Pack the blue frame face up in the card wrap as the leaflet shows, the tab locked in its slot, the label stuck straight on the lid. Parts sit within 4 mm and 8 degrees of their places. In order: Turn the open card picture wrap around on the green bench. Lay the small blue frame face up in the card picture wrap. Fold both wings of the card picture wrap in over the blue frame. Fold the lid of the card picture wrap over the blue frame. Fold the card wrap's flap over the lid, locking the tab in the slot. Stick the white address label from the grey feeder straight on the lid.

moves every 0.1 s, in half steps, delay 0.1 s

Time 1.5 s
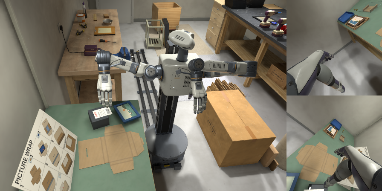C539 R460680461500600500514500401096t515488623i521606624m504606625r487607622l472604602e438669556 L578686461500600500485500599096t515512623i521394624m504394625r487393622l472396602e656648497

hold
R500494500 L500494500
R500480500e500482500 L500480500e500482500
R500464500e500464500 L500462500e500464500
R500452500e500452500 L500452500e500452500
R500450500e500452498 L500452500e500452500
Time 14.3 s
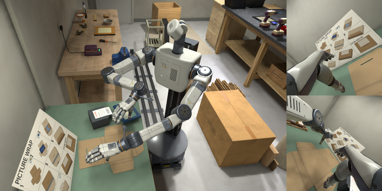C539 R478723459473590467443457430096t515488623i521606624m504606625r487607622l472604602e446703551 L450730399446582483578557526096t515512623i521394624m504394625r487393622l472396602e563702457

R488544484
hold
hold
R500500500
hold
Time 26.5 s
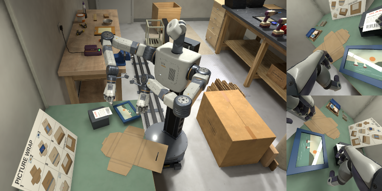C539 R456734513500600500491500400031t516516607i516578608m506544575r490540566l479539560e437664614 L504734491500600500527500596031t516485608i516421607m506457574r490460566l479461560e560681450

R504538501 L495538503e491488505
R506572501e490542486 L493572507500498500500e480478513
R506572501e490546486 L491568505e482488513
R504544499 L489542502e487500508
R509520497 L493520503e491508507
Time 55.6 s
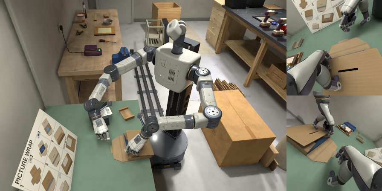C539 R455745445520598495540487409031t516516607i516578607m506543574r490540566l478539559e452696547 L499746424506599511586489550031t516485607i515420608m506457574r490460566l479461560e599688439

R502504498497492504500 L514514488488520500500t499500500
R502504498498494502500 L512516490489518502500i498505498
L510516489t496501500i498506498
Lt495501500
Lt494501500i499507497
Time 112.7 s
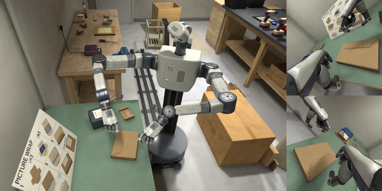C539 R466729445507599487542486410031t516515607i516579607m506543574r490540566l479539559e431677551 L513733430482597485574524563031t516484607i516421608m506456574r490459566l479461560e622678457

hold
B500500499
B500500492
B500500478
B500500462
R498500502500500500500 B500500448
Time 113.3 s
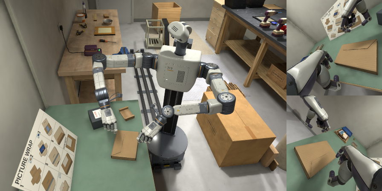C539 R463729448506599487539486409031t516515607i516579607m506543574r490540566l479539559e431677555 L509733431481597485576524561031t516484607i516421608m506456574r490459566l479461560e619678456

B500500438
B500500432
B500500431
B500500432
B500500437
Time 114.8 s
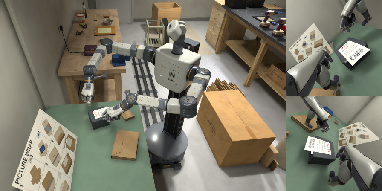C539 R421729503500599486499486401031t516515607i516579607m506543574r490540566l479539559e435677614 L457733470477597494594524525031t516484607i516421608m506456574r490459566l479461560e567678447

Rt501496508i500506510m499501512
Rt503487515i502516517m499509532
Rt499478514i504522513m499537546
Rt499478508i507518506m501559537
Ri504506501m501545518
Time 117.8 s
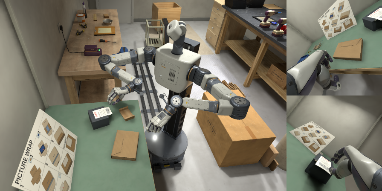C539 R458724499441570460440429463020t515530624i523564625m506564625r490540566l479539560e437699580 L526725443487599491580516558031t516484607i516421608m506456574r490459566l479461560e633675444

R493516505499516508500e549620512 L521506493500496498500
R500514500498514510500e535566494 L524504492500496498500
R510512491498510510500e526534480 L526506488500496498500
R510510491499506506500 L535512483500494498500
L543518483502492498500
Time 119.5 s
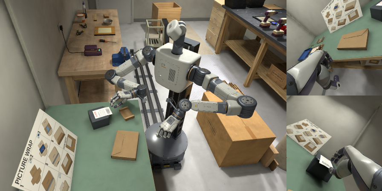C539 R459727498431565467442424472020t515529624i523564625m506564625r490540566l479539560e448726579 L538729438490599491576513564031t516484607i516421608m506456574r490459566l479461560e645677449

hold
R500498500
hold
hold
R498514498497500506500e509518510
R495528495494500509500e517534519
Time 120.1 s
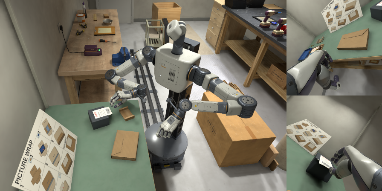C539 R459727498431564466442423472020t515529624i523564625m506564625r490540566l479539560e448726579 L539728438490599491576513564031t516484607i516421608m506456574r490459566l479461560e645677449

R489534492494500511500e522540524
R485528492494500509500e520534524
R481520491497500506500e515524519
R479510491e508514513
R477502490e504508511
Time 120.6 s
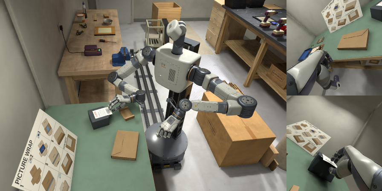C539 R456733496427558465448418475020t515529624i523564625m506564625r490540566l479539560e452734584 L539728438490599491576513564031t516484607i516421608m506456574r490459566l479461560e645678449

R479500491e505506509
R487500494
hold
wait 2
Rt500506500i500495500m500495500
hold
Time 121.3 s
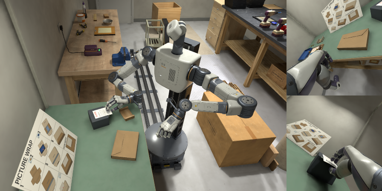C539 R452734494427558464448418475020t515529624i523564625m506564625r490540566l479539560e453735585 L539728438490599491576513564031t516484607i516421608m506456574r490459566l479461560e645677449

Rt500506500i500495500m500495500
Rt500505500i500494500m500495500
Rt500505500i500495500m500495500
Rt500505500i500494500m500495500
Rt500505500i500499500m500495500
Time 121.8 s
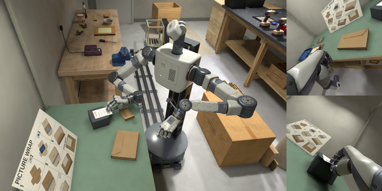C539 R452734494427558464448418475004t515538625i524556626m506556626r490540566l479539560e453735585 L539728438490599491576513564031t516484607i516421608m506456574r490459566l479461560e645677449

Rt500504499i499497499m500498499
Rt501510496i499494497m500495497r500501498l500500498
Rt502515493i498491496m500492495r500500497l501500497
Rt502514494i498490496r500500497
R502502500500500500500t501514494i498490496m499491495r500500497l501501497
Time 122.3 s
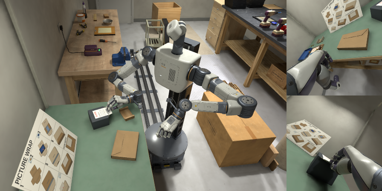C539 R452733494426558464448418475000t515542624i524554625m507555625r490540564l479539558e453735585 L539728438490599491576513564031t516484607i516421608m506456574r490459566l479461560e645677449

Rt501513495r500500497
R502504500r500500497l500500498
Rm499491496r500500497l500500498
R502502500
R502494500r500501497l500501498
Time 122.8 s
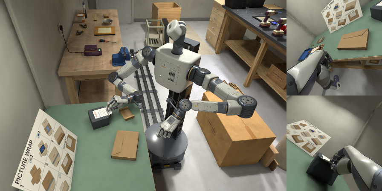C539 R452733494426557464448418476000t515543623i525554625m506554625r490540560l479540554e453735585 L539728438490599491576513564031t516484607i516421608m506456574r490459566l479461560e645677449

R500484498e506508499
R498472498e510512500
R496462497i497491497r499501499l500501498e505506497
R492456497
R489448494
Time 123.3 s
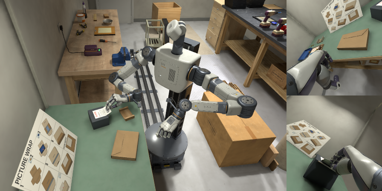C539 R451729493427558465448419475000t515542624i524553625m506553625r490541557l479541552e454736585 L538728438490599491576513564031t516484607i516421608m506456574r490459566l479461560e645678449

R481436491t502516494i498493497m500494497r500501499
R474430488
R466434484e479464482
R464434484
R477430490
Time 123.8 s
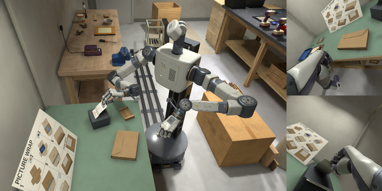C539 R445714490427558464448418475000t515541624i523552625m507552625r490542556l478541551e450731582 L539728438490599491576513564031t516484607i516421608m506456574r490459566l479461560e645677449

R494432497
R504454501
hold
hold
hold
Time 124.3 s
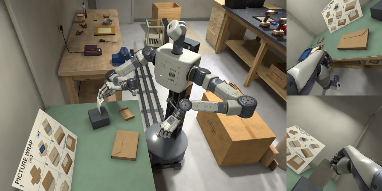C539 R443702489427558464448418475000t515541624i523552625m507552625r490542556l478541551e448725577 L539728438490599491576513564031t516484607i516421608m506456574r490459566l479461560e645677449

hold
R505500495500496500500
R512502488500494500500
R520504479500488500500e501498494
R525506472500484500500e501498492
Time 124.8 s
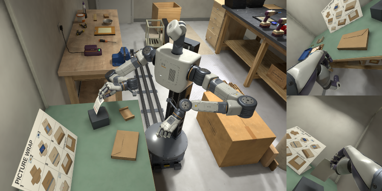C539 R443702488427558463448418474000t515541624i523552625m507552625r490542556l478541551e448726577 L539728438490599491576513564031t516484607i516421608m506456574r490459566l479461560e645677449

R532506463500480500500e502498490
R540506456500476500500
R547504449500472500500t501516494i499494498
R552504444500468500500
R555502438500464500500e503496482
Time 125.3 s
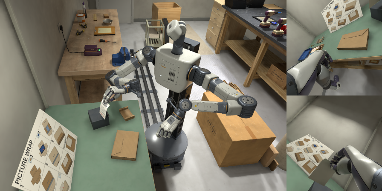C539 R452703478435558450454418465000t515541624i523552625m507552625r490542556l478541551e449726574 L539728438490599491576513564031t516484607i516421608m506456574r490459566l479461560e645677449

R560502433498462500500e501492480
R562502431498460500500e504492476
R562504429500460500500e506492477
R562506429500460500500e506492475
R560512431498462500500e508494475
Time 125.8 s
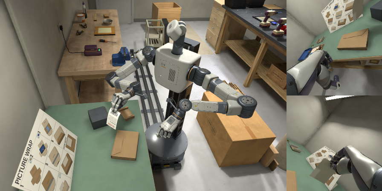C539 R468704460455558432468418452000t515542624i523553625m507552625r490542556l478541551e451724568 L539728438490599491576513564031t516484607i516421608m506456574r490459566l479461560e645678449

R555520434498464500500e507498479
R550524439500466500500
R543526448500470500500
R538526455500474500500
R530526464500480498500
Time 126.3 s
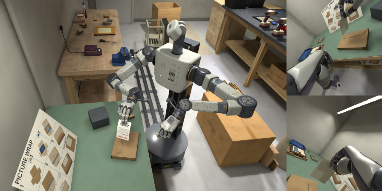C539 R483709443477557422484418445000t515542624i523553625m507552625r490542556l478541551e453724562 L539728438490599491576513564031t516484607i516421608m506456574r490459566l479461560e645677449

R525522470498484498500
R518520479498488500500
R513518484500490500500e503500494
R508514489500494500500e501498496
R503510494
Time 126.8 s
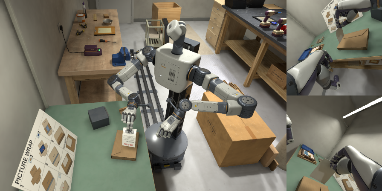C539 R490715436488557419491418443000t515542624i523553625m507552625r490542556l478541551e456725559 L539728438490599491576513564031t516484607i516421608m506456574r490459566l479461560e645678449

R502506498500498500500
hold
R500500500
hold
hold
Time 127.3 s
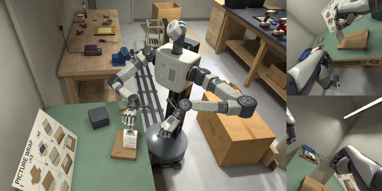C539 R490716435490557419492418443000t515542624i523553625m507552625r490542556l478541551e456725559 L539728438490599491576513564031t516484607i516421608m506456574r490459566l479461560e645678449

R495510493500494500500
R491518490500488500500
R491516492500490500500
hold
hold
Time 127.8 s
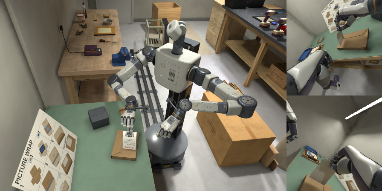C539 R489718434494557418495418443000t515542624i523553625m507552625r490542556l478541551e455725560 L539728438490599491576513564031t516484607i516421608m506456574r490459566l479461560e645678449

hold
hold
R501504496 L490502498502502500500
R501510494 L481504495506504501500
R501514492 L475506492508506499500
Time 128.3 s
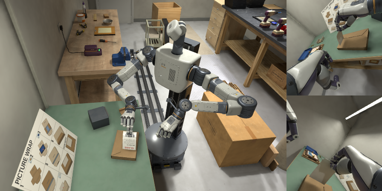C539 R489719433494557418495418443000t515542624i523553625m507552625r490542556l478541551e455725560 L538728438490599492576513564031t516484607i516421608m506456574r490459566l479461560e645678449

R499514494t500516493i499494497 L475506490508508499500e479490491
R501514496 L473506490508508501500
R500514500 L471504489510508502500
R501510504 L475506492510508500500
R501508508 L479504493508506499500
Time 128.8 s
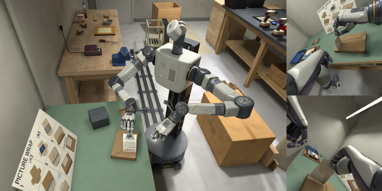C539 R489722432494557418495418443000t515542624i523553625m507552625r490542556l478541551e457728559 L531730436489599500580508560031t516484607i516421608m506456574r490459566l479461560e639676446

R501510518500498500500 L481504495506504501500
R504516527 L481504495506504501500
R503520531506500499500 L485504495504504501500
R503520529510500500500 L487502496504504501500
R504524527512500500500e479482517 L490502496
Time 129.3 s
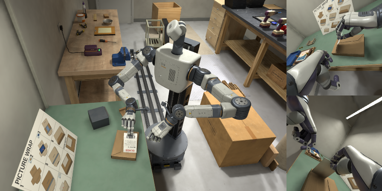C539 R490726437495558419495419442000t515542624i523553625m507552625r490542556l478541551e456730564 L526731435490599507582505556031t516484607i516421608m506456574r490459566l479461560e635676444

R504528525512500500500 L492502497504502499500
R502530525510500500500 L494502497
R504532523510500500500 L494500497
R503534519512500498500 L496500499
R502530512514500498500 L496500499
